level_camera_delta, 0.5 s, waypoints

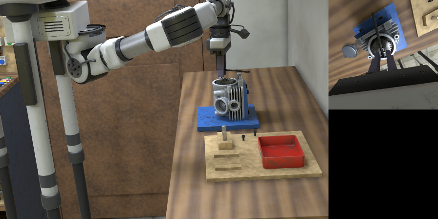R 153 487 1756, -1 100 0, -31 0 -95, 18. Base. Camera 657, -3 32 95, 100 8 0

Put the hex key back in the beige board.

R508496497505500510500 B499500500
